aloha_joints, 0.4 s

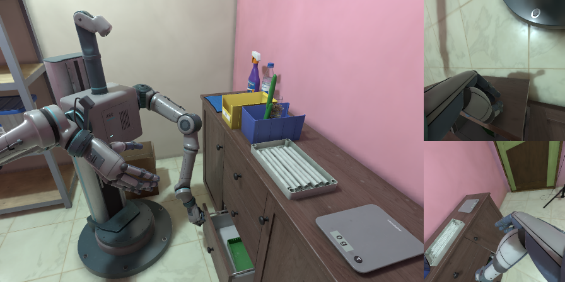R joints 125 84 84 106 86 72 -116, 551 -273 915, 26 83 -48, 83 -45 -32, 93, tips 15 -10 122, 21 103 119, 4 105 123, -13 105 119, -28 101 98. L joints 79 2 18 83 -134 -43 54, 439 166 243, 36 69 -63, -23 72 66, 9, tips 20 -39 120, 24 -63 123, 6 -62 122, -9 -31 78, -18 -32 70. Torso joints 490. Camera 933 -622 1269, -42 75 -51, 87 50 1
[1.381, 0.033, 0.317, 1.453, -2.342, -0.755, 0.949, 0.10, 0.020, -0.039, 0.120, 0.024, -0.063, 0.123, 0.006, -0.062, 0.122, -0.009, -0.031, 0.078, -0.018, -0.032, 0.070, 2.174, 1.458, 1.464, 1.852, 1.498, 1.263, -2.032, 1.00, 0.015, -0.010, 0.122, 0.021, 0.103, 0.119, 0.004, 0.105, 0.123, -0.013, 0.105, 0.119, -0.028, 0.101, 0.098, 0.490]

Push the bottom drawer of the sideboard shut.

[1.382, 0.104, 0.237, 1.275, -2.399, -0.526, 0.818, 0.30, 0.005, -0.020, 0.124, 0.024, -0.063, 0.122, 0.006, -0.063, 0.124, -0.009, -0.031, 0.078, -0.018, -0.033, 0.071, 2.175, 1.456, 1.463, 1.851, 1.498, 1.263, -2.032, 1.00, 0.015, -0.010, 0.122, 0.021, 0.103, 0.119, 0.004, 0.105, 0.123, -0.013, 0.105, 0.119, -0.028, 0.101, 0.098, 0.490]
